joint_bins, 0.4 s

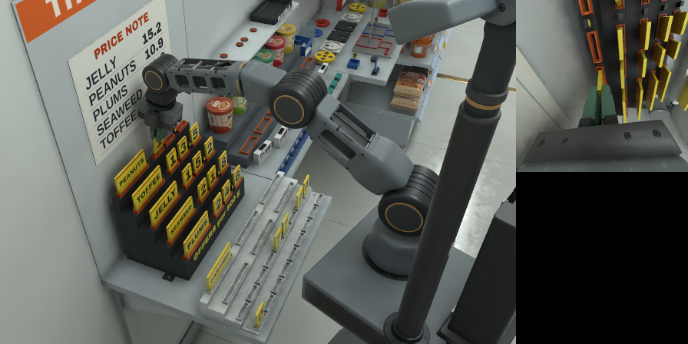R joints -15 50 51 0 67 -94, 677 166 1094, 19 6 -98, -93 -32 -20, 5. Torso joints 575. Base. Camera -229 786 1897, 51 -56 -66, -74 -67 0

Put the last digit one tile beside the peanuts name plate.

128 131 128 129 124 128 0 128 128 128 128
